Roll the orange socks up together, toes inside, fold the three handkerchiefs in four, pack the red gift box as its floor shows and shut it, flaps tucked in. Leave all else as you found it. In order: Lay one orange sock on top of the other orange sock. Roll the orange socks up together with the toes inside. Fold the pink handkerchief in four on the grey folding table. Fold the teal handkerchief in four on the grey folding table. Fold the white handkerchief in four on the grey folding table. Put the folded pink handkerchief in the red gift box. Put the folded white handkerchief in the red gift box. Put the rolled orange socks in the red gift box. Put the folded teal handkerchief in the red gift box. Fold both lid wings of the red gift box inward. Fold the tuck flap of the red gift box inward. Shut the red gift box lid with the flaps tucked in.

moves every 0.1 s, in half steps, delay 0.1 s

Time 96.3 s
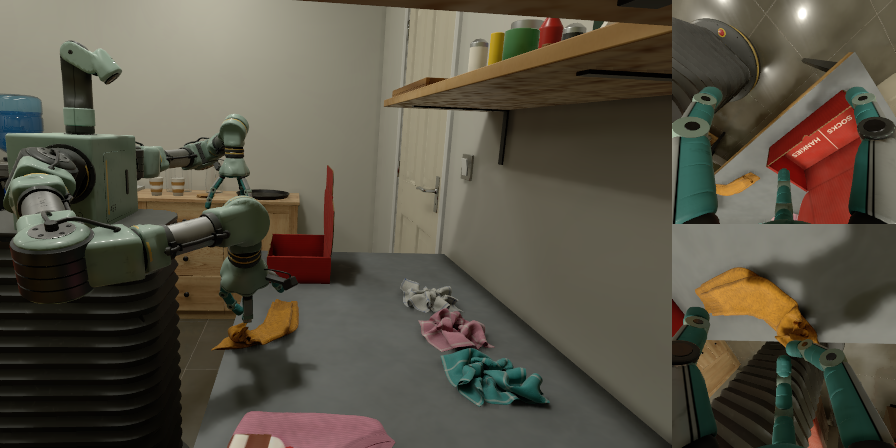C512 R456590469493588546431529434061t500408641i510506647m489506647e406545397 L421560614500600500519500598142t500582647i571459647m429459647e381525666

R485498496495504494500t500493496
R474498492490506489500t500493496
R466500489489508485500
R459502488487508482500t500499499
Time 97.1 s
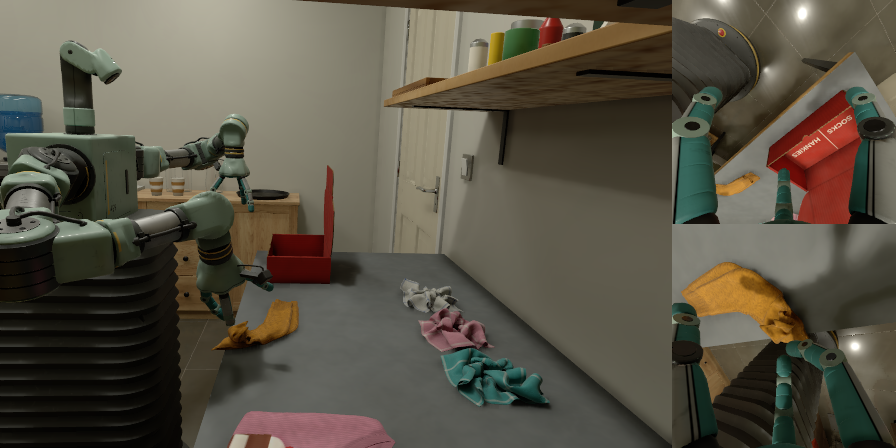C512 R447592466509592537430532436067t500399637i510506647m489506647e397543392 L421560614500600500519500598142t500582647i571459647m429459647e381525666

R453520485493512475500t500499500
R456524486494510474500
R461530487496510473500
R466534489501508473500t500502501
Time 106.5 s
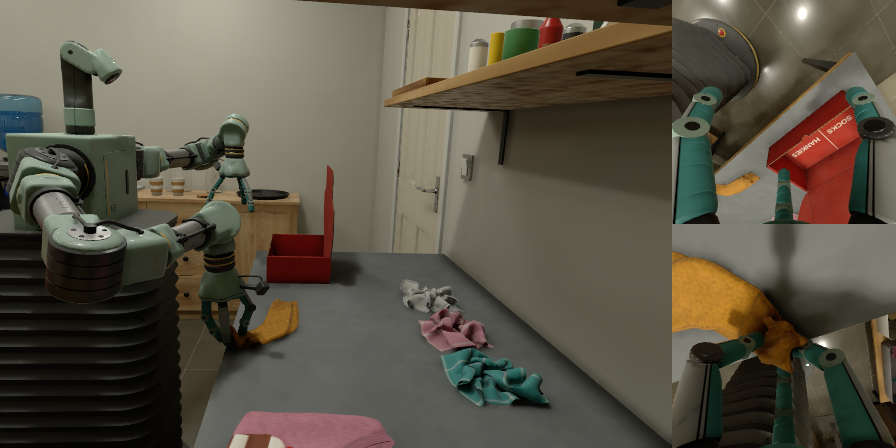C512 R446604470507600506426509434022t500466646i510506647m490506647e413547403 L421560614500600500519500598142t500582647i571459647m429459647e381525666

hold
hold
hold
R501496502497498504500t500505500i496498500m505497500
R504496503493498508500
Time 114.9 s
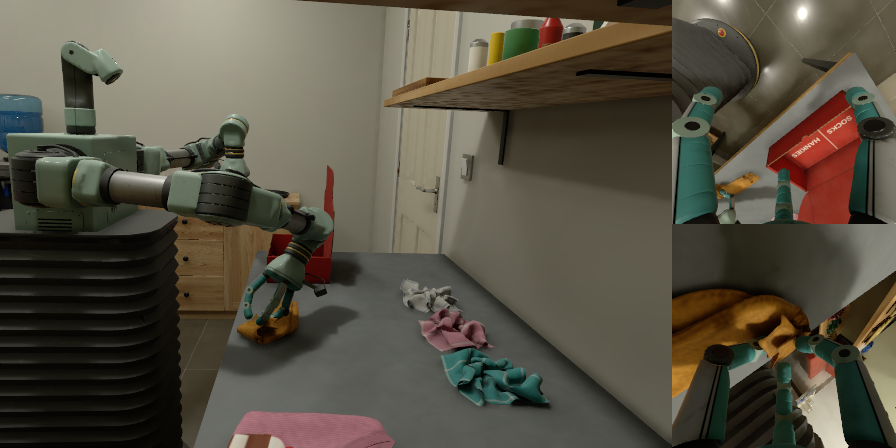C512 R461600484455578456444437446036t500473647i522513647m478513647e447531456 L421560614500600500519500598142t500582647i571459647m429459647e381525666

R499462498519500480500
R496462497524500476500
R495462494527500472500
R492466493530500470500
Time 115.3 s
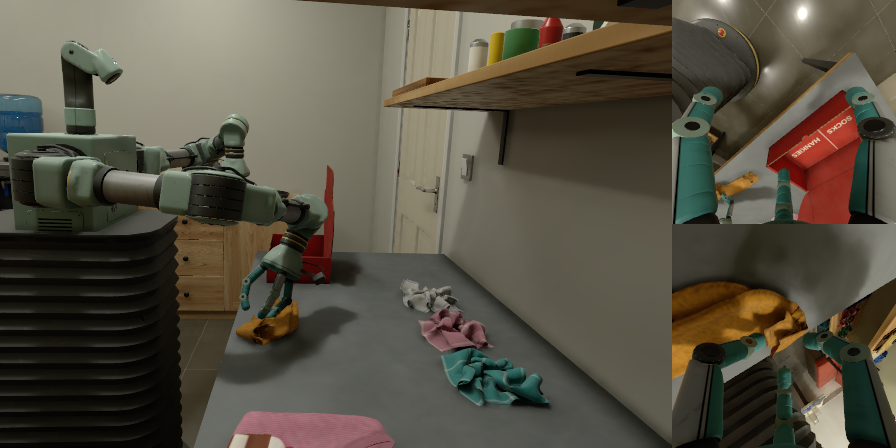C512 R461595484462585463439447441049t500467647i528517647m472517647e445530448 L421560614500600500519500598142t500582647i571459647m429459647e381525666

R489468490530502470500
R484470485530502470500
R483474482530502470500
R479478479530500470500
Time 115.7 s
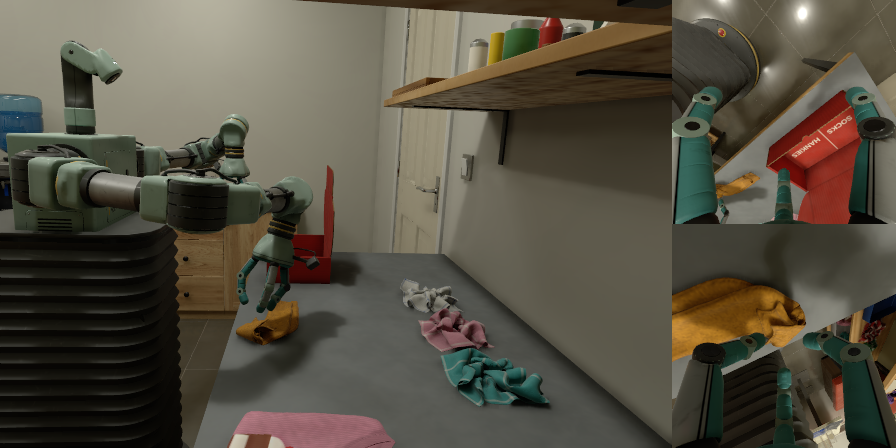C512 R460591484477595478432468434049t500467647i528517647m472517647e440531435 L421560614500600500519500598142t500582647i571459647m429459647e381525666

R478482477528500471500
R476486478525500473500
R480488481520500477500
R484492485517500483500
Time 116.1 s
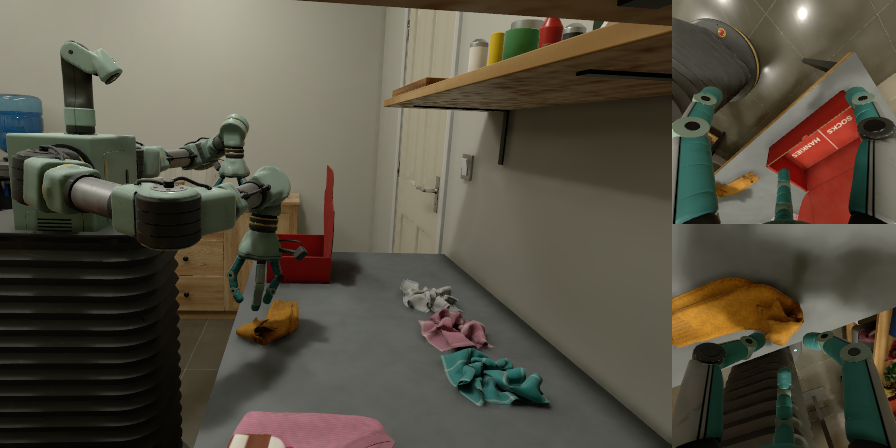C512 R458588481492599492428489431049t500467647i528517647m472517647e433534422 L421560614500600500519500598142t500582647i571459647m429459647e381525666

R489496490511500490500
R493498494506500495500
hold
hold
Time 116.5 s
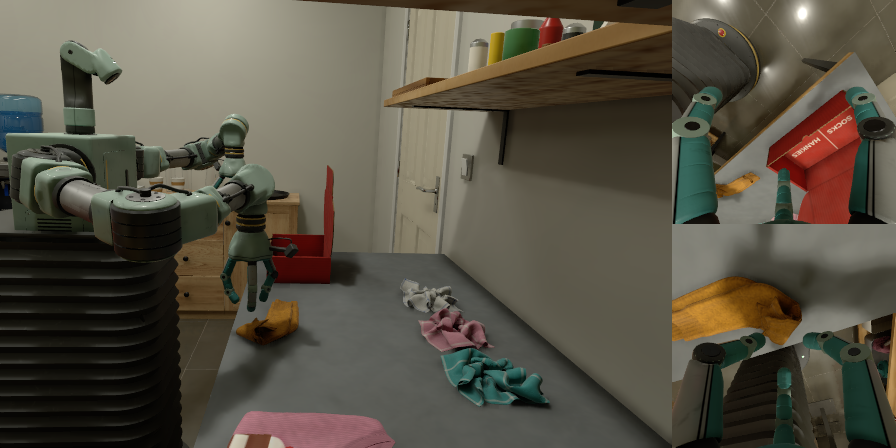C512 R456588479500600500428499431049t500467647i528517647m472517647e428536416 L421560614500600500519500598142t500582647i571459647m429459647e381525666

hold
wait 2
R496498497505500496500t500506500i495497500m505497500
R495500494509502491500
R493502490515502484500t500506500i495497500m505497500
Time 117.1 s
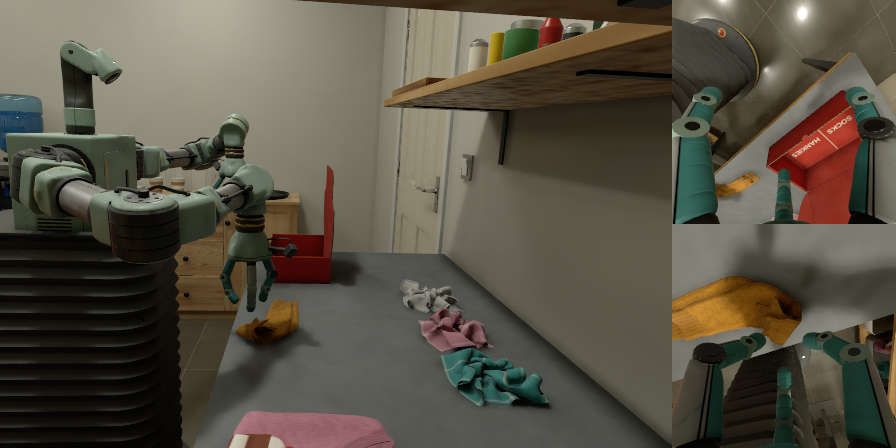C512 R456588479500600500428500431047t500469647i528516647m473516647e428536415 L421560614500600500519500598142t500582647i571459647m429459647e381525666

R491506486520502477500t500503499i497498499m503498499
R491510485525502473500t500506498i493496497m507495497
R490512483529504469500t500501500i498499500m501499500
R489516481531504468500
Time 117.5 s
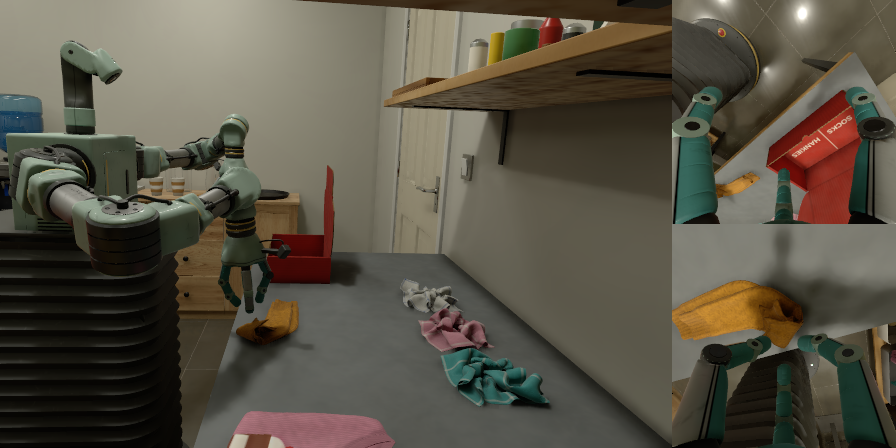C512 R456589478510599509428514432033t500476646i522513646m479512646e421540409 L421560614500600500519500598142t500582647i571459647m429459647e381525666

R489522481532504465500i502501501
R488528484532502465500
R489532485532502465500
R489536490529500469500
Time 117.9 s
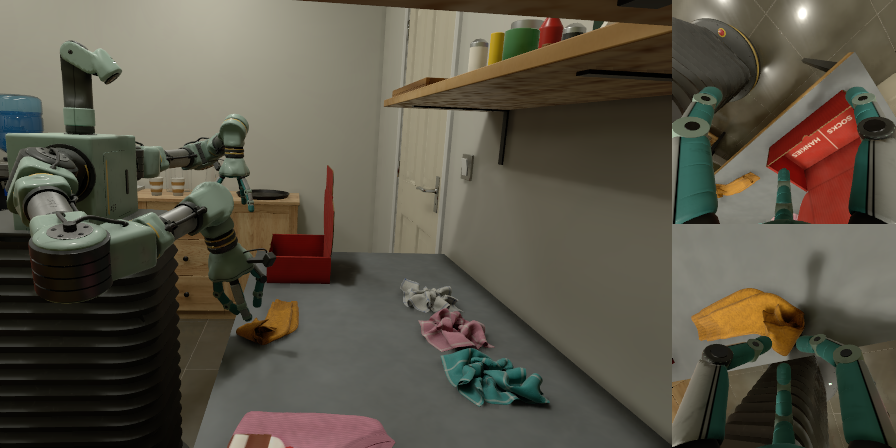C512 R455592476528593525431538438033t500475647i521513646m478512647e407546399 L421560614500600500519500598142t500582647i571459647m429459647e381525666

R490538494525500473500
R494538496519500480500
R495534498515500484500
R495528498510500489500
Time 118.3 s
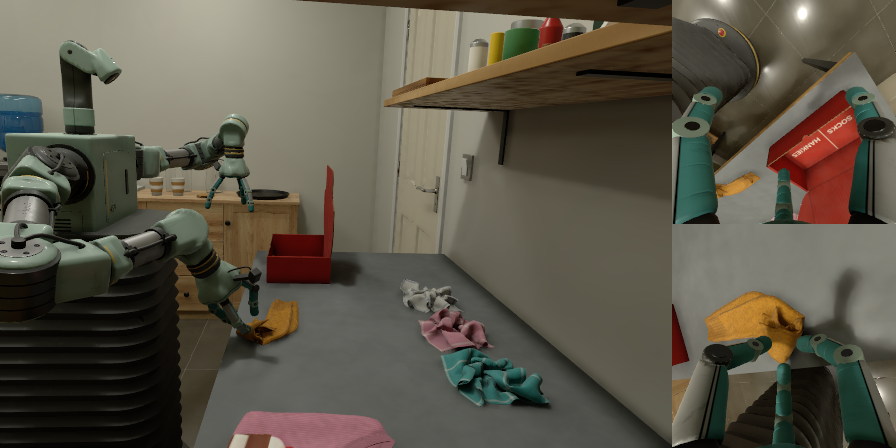C512 R454598475542583537438556445034t500475647i522513646m478512647e394550392 L421560614500600500519500598142t500582647i571459647m429459647e381525666

R496522497
R497514499
hold
hold
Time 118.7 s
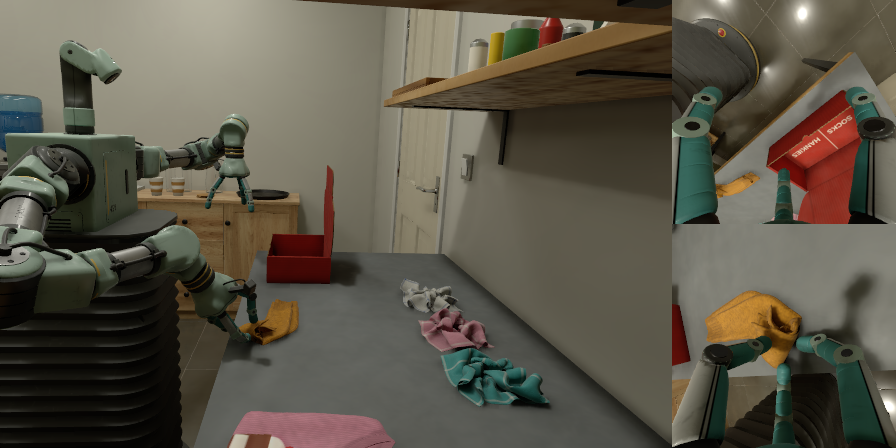C512 R454602475545579541441561447034t500475647i522513646m478512647e391551391 L421560614500600500519500598142t500582647i571459647m429459647e381525666

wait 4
R498496501
R499496503
hold
hold
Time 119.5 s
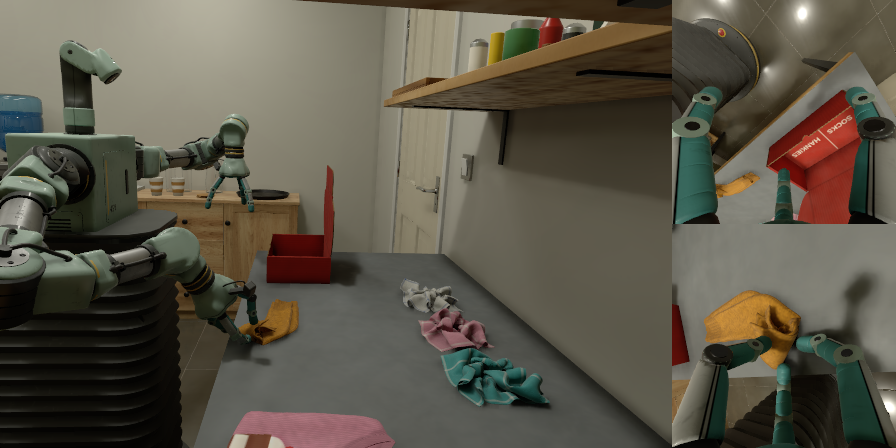C512 R454603475545579541441561447034t500475647i522513646m478512647e391552391 L421560614500600500519500598142t500582647i571459647m429459647e381525666

hold
hold
R498500501502500499500
hold
R497502499
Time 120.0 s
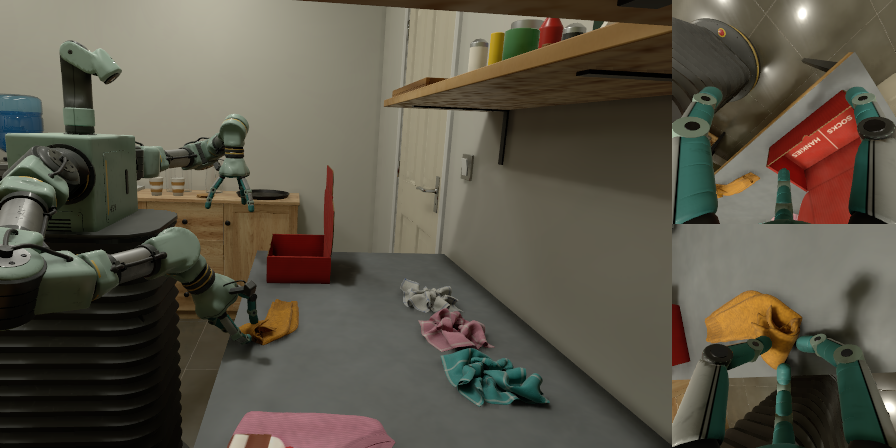C512 R454603475546579541441561447034t500475647i522513646m478512647e391552391 L421560614500600500519500598142t500582647i571459647m429459647e381525666

R499502498
R499504498
R498504501
R498504501
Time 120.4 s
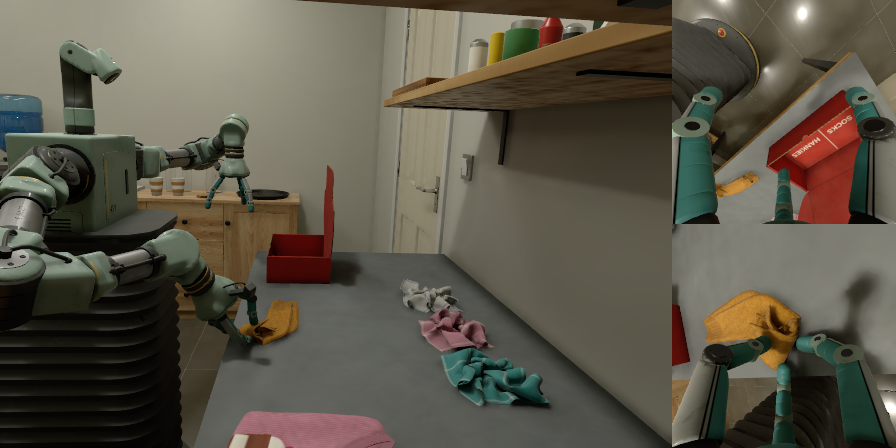C512 R454603475546579542441562448034t500475647i522513646m478512647e390552391 L421560614500600500519500598142t500582647i571459647m429459647e381525666

R498504501
R498504501
R498504501
R497504499
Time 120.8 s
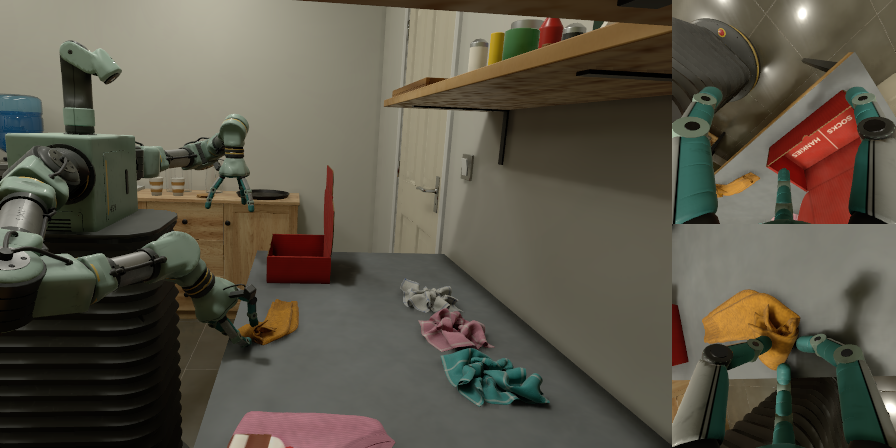C512 R454604475546579542441562448034t500475647i522513646m478512647e390553391 L421560614500600500519500598142t500582647i571459647m429459647e381525666

R497504499
R497504499
R500506500
R500506500
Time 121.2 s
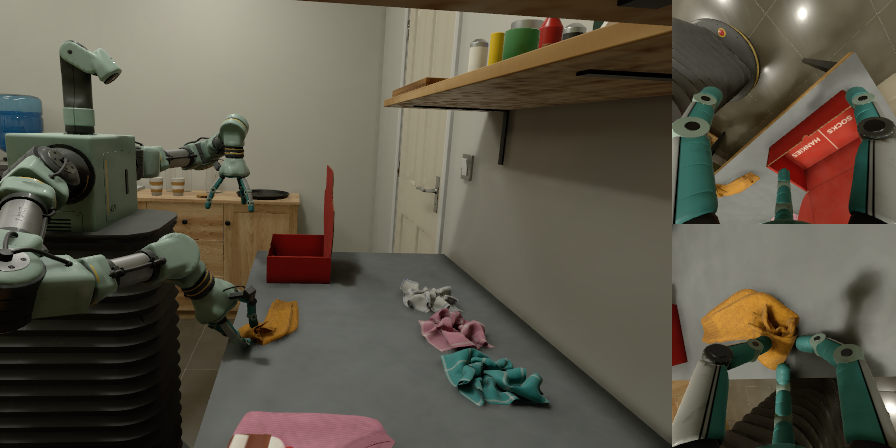C512 R454605475546579542441562448033t500475647i522512646m478511646e390553391 L421560614500600500519500598142t500582647i571459647m429459647e381525666

R500498500m500502500
Ri500502501
hold
Rm500503501
hold
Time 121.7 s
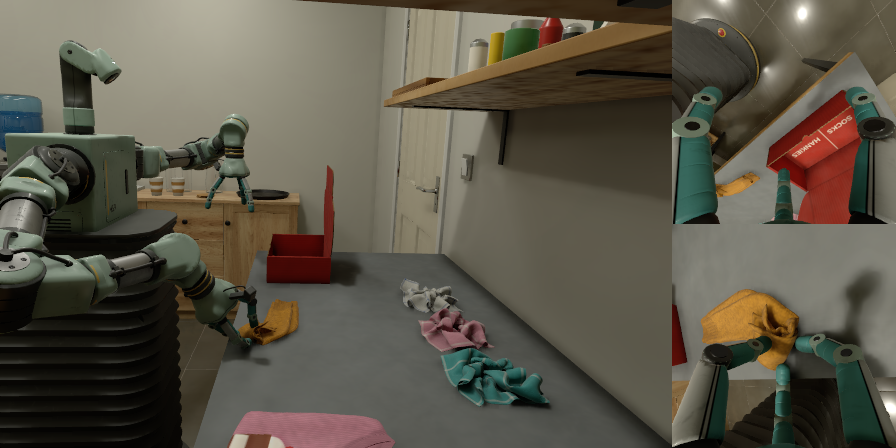C512 R454605475546579541441562448033t500475647i521512646m478512646e390553391 L421560614500600500519500598142t500582647i571459647m429459647e381525666

hold
R501498502i501502501
R503498505
R505496506
R506496508i501501501m500502500
hold
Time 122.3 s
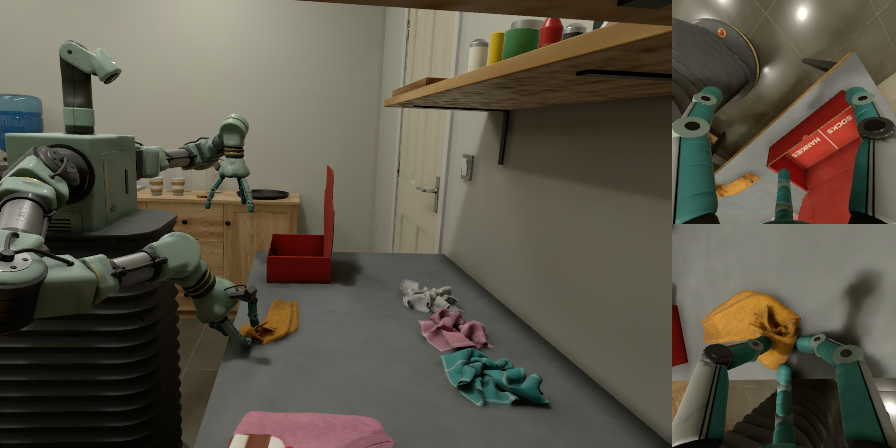C512 R454605475546579542441562448034t500475647i521513647m479513647e391553391 L421560614500600500519500598142t500582647i571459647m429459647e381525666

hold
R501498502
Rm499500500
Ri501500500m499499500
hold
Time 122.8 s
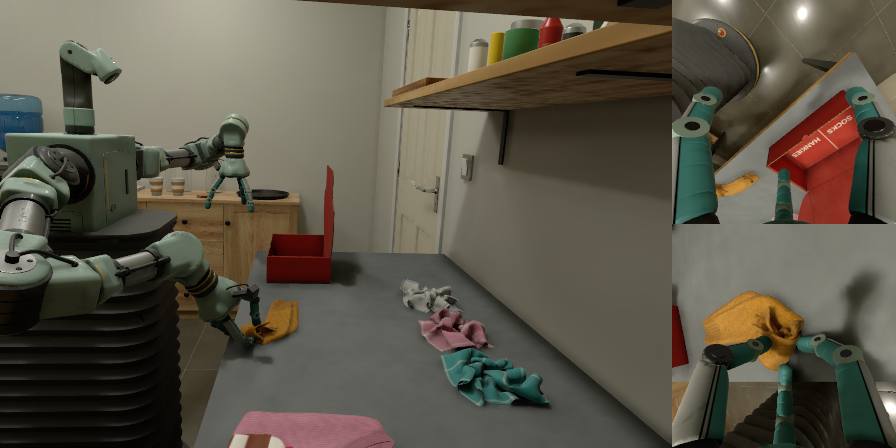C512 R455604476546579541441562448034t500475647i522513647m478514647e392554392 L421560614500600500519500598142t500582647i571459647m429459647e381525666

Rm500499500
Rt500505500i496497500m504497500
R498498501i495497500
R501498502t500505500i495497500m504497500
R501500502t500505500i495497500m504497500
R501500502499500498500t500505500i495497500m504497500
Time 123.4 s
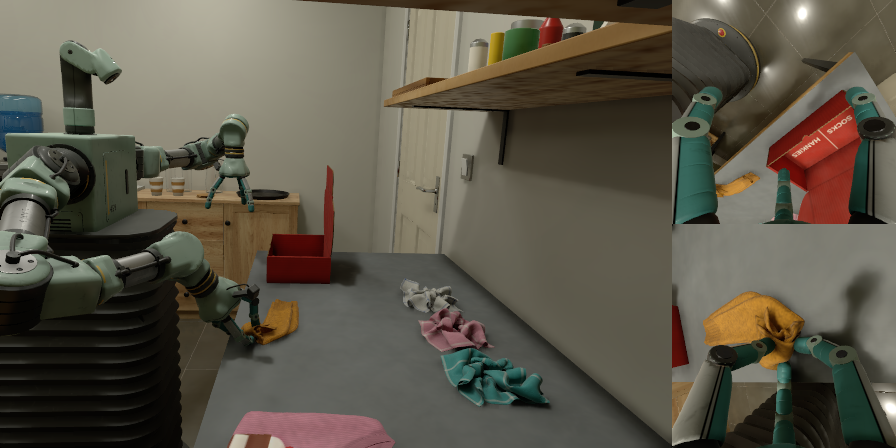C512 R456605477546579542441562448025t500480647i518511647m482511647e392554392 L421560614500600500519500598142t500582647i571459647m429459647e381525666

R501500502t500505500i495497500m504497500
R501500502t500506500i494497500m505497500
Rt500506500i494496500m505497500
R501500502t500506499i494496499m505497499
